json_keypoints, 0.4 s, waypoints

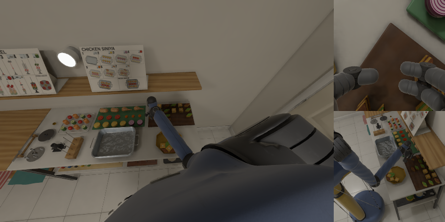R 701 -222 52, -1 0 -100, 99 12 -1, 31, tips 0 -28 158, 15 26 160, -15 26 160. Base. Head -29 52. Camera 122 -41 949, 54 -30 -79, -48 -88 0
{"arm": {"points": [702.1, -222.4, 172.3, 675.3, -225.3, 52.6, 725.9, -219.0, 52.0], "thumb": [0.0, -27.8, 158.2], "index": [15.2, 25.6, 159.7], "middle": [-15.2, 25.8, 160.3]}, "base": [0.0, 0.0, 0.000], "head": [-0.500, 0.900]}

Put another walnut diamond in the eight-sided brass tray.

{"arm": {"points": [769.8, -224.1, 164.5, 743.9, -222.6, 44.7, 794.6, -225.0, 44.4], "thumb": [0.0, -27.7, 158.2], "index": [15.2, 25.7, 159.6], "middle": [-15.2, 25.9, 160.4]}, "head": [-0.498, 0.900]}
